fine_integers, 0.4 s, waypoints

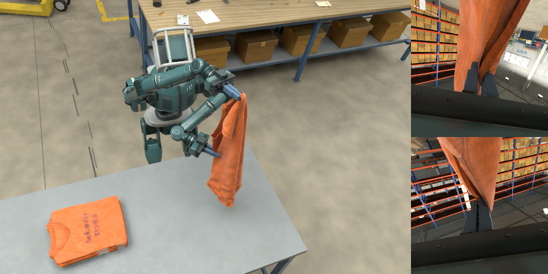R 598 59 1628, 94 34 3, -34 94 -8, 2. L 565 45 1248, 70 70 -13, -71 71 1, 8. Base. Camera 1332 -424 2407, -58 30 -76, 36 93 9
59777,5872,162773,-3238,15121,2135,159,56512,4506,124789,-6594,16033,5885,756,0,0,0

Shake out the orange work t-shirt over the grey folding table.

59735,5826,162775,-3274,15255,2110,40,56427,4492,124767,-6565,16037,5849,730,-25,7,-1
